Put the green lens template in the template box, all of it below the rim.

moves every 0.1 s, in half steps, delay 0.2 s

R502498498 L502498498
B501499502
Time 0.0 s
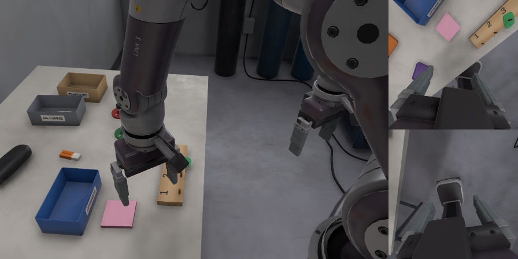C540 R573619384500600500584500554094e589495371 L481619346500600500584500554094e506499326

B502496507
B504492513
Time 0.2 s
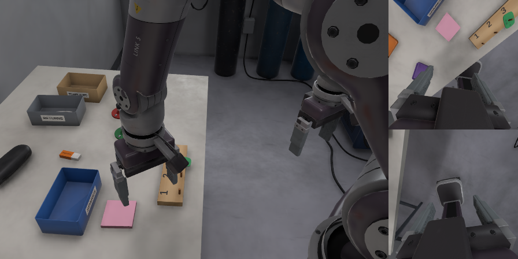C540 R572619384500600500584500554094e589495371 L481619346500600500584500554094e506499326

R504500502 L504498502 B506487519
B508483526
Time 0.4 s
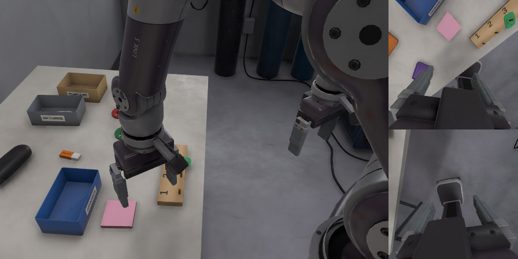C540 R571619384500600500583500556094e588495373 L481619345500600500583500556094e506500326

B511479533
B513476539
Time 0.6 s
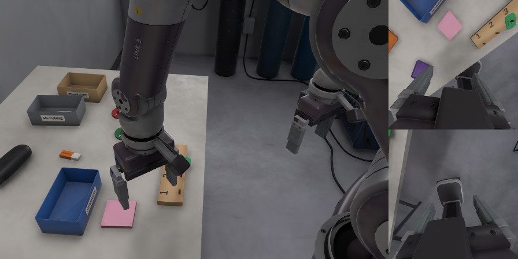C540 R571619387500600500581500559094e588495376 L482619344500600500581500559094e507500326

B514472544
B516468550
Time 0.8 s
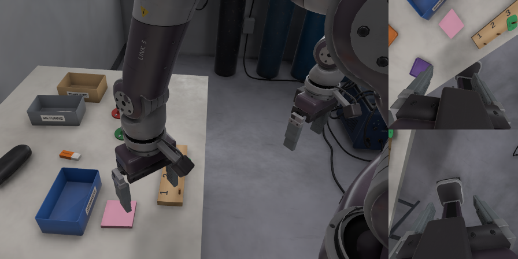C540 R569619391500600500577500563094e586495380 L482619343500600500577500564094e509500326

B519465556
B521463560
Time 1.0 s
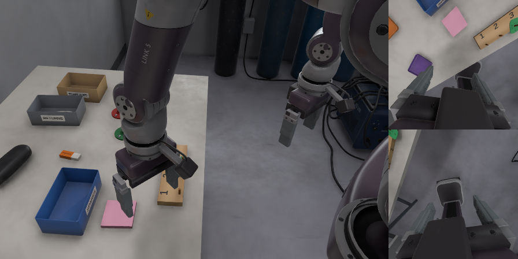C540 R566619395500600500572500569094e584495386 L483620340500600500572500569094e511500325

B522460564
B523458569
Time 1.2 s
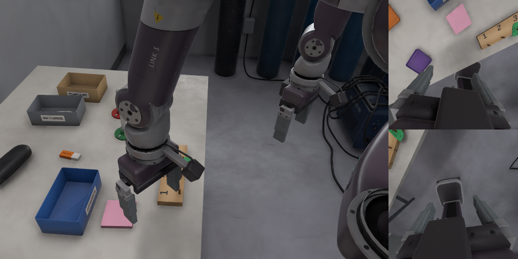C540 R562619400500600500566500575094e581495392 L485619338500600500565500576094e514500325

B525456572
B526453575
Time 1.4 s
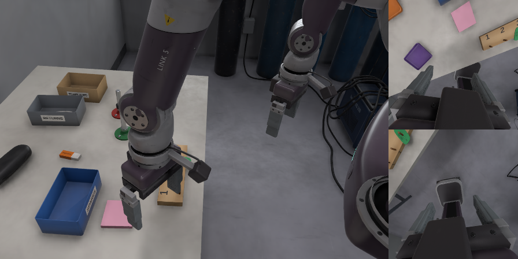C540 R557619405500600500557500582094e577495399 L487619335500600500557500582094e517500326

B527452577
B528451580
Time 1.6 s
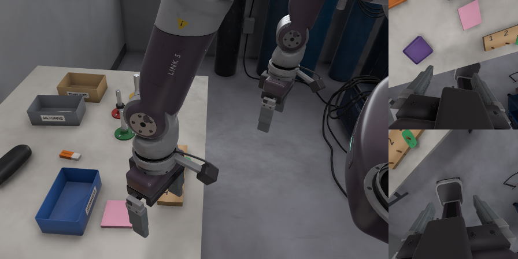C540 R551619409500600500547500588094e571495406 L489619332500600500547500588094e520500326

B529449582
B529449583
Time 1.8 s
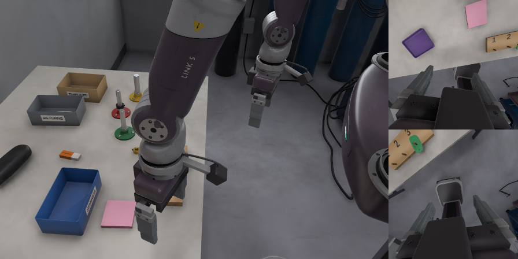C540 R544619414500600500536500593094e564495413 L492619330500600500536500593094e523500328

B529449583
B530449584
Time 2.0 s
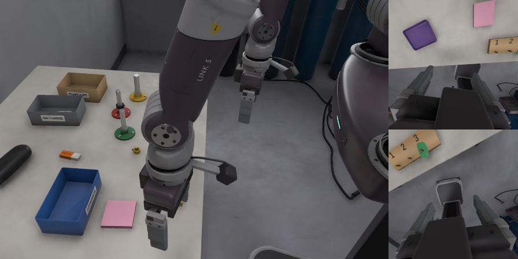C540 R536619418500600500524500597094e556495420 L495619328500600500524500597094e527500329

B530449584
B529449582
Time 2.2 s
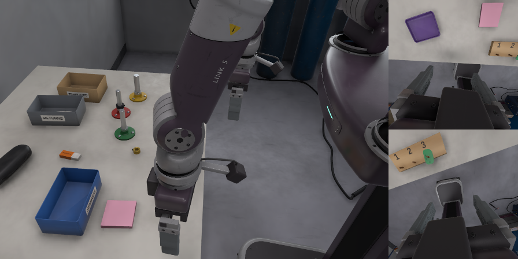C540 R527619420500600500511500599094e547495425 L499619326500600500511500599094e530500331

B528450580
B527452578
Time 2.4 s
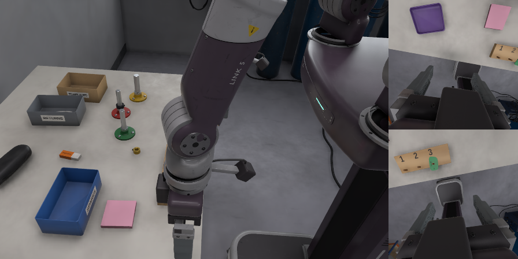C540 R518619422500600500499500600094e538495429 L502619324500600500498500600094e532500334

B526454575
B525455572
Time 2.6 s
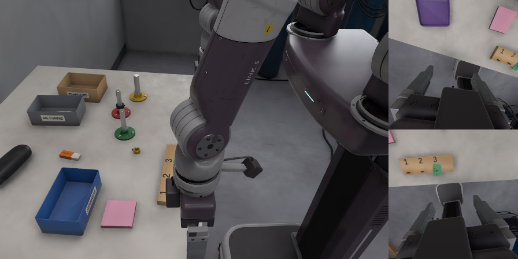C540 R510619422500600500487500599094e529495431 L506619324500600500486500599094e535500337

B524458569
B522460565
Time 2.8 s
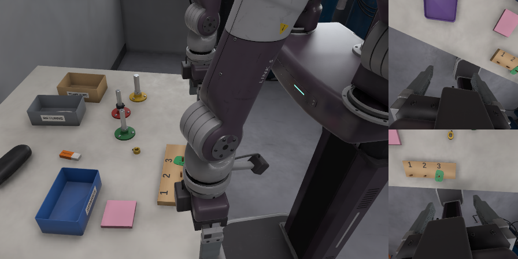C540 R503619421500600500475500597094e520495433 L509619323500600500475500597094e536500339

B520462561
B519465555
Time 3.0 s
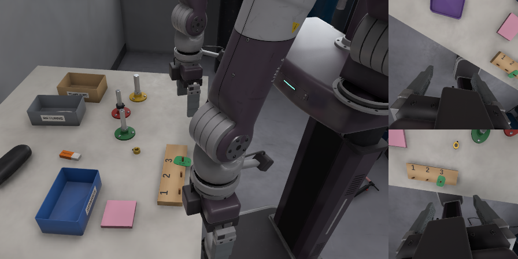C540 R496619420500600500466500594094e512495433 L513619323500600500465500594094e538500342

B517469550
B515472545
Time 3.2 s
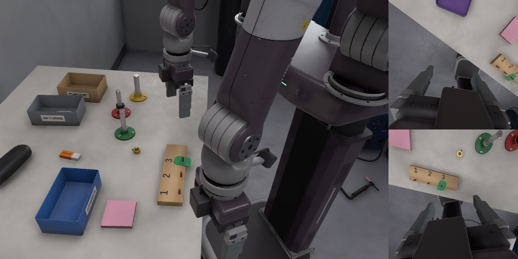C540 R490619419500600500458500591094e505495433 L515619323500600500457500591094e539500344

B513475540
B511479533
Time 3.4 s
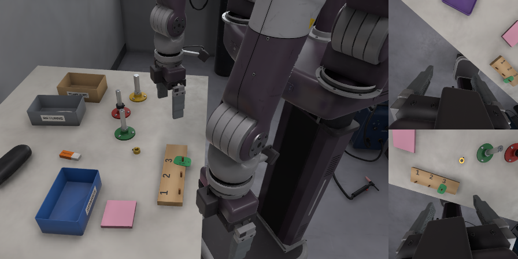C540 R486619417500600500451500587094e499495432 L517619323500600500451500587094e539500346

B509483527
B506487521
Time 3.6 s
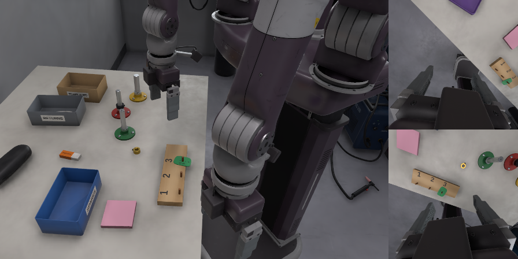C540 R482619415500600500447500585094e495495432 L519619324500600500447500585094e540499348

B504491514
B502496507
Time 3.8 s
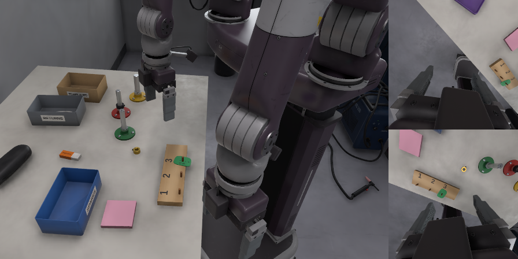C540 R480619414500600500444500583094e493495431 L520619324500600500444500583094e540499349

hold
hold
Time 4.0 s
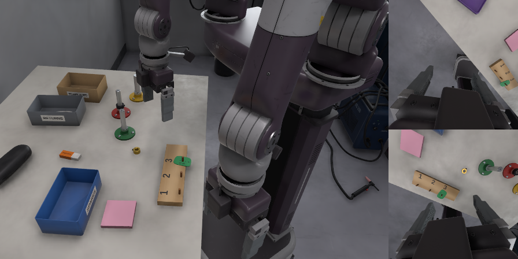C540 R479619414500600500443500582094e492495431 L520619324500600500443500582094e540499349

hold
hold
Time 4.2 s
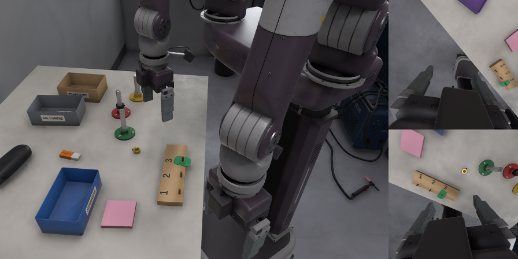C540 R480619414500600500443500582094e492495431 L521619324500600500443500582094e540499349

hold
R512520500500514500500
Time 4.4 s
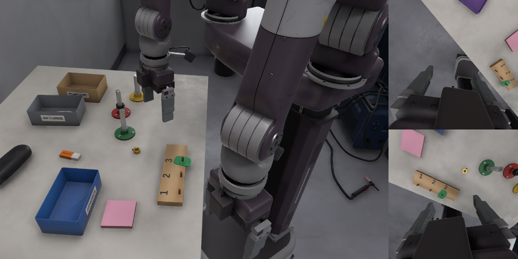C540 R480619414500600500443500582094e492495431 L521619324500600500443500582094e540500349

R524540497500526500500
R526542495500532500500
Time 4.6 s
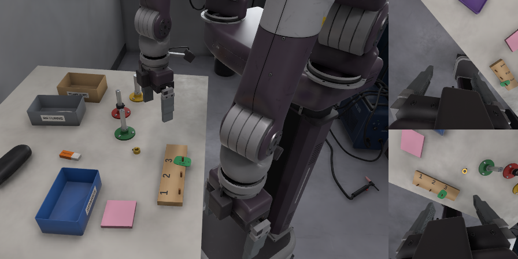C540 R481621414500600500446500584094e492496429 L521619324500600500443500582094e540500349

R524536493500534500468
R522532495498534500500
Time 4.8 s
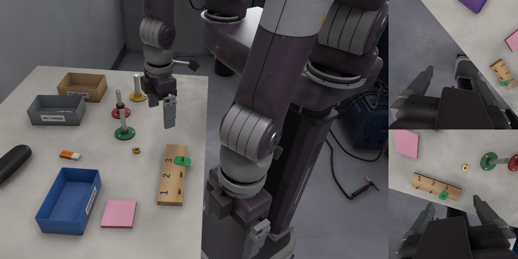C540 R484626413500600500457500590094e492501426 L521619324500600500443500582094e540500349

R520532498498534502500
R518530498500534500500
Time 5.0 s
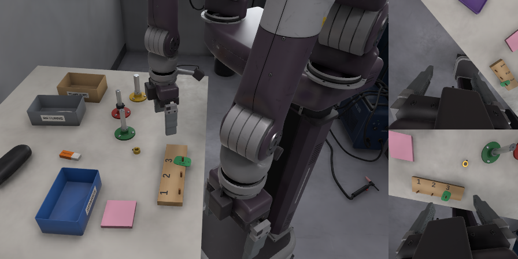C540 R486630412500600500470500595064e492504423 L521619324500600500443500582094e540499349

R518528494500534500500
R520528494500532500500
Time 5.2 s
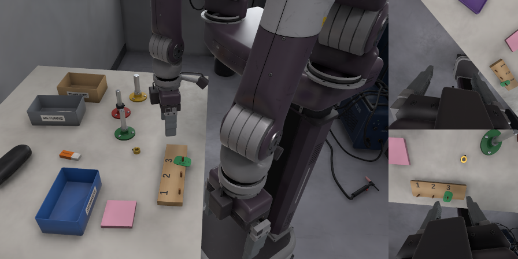C540 R488634412500600500483500598062e492507420 L521619324500600500443500582094e540499349

R522530495498532500500e512530484
R522532495498534500500e507532472 Le498500500
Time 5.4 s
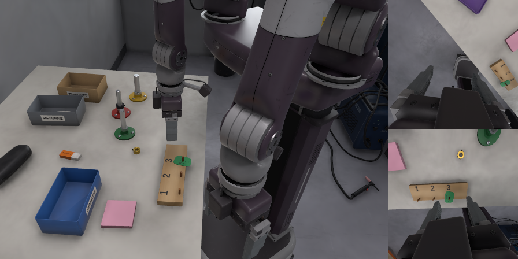C540 R490637411500600501495499600062e494511418 L521619324500600500443500582094e540499349

R522534493498534500500
R526538495500528500500
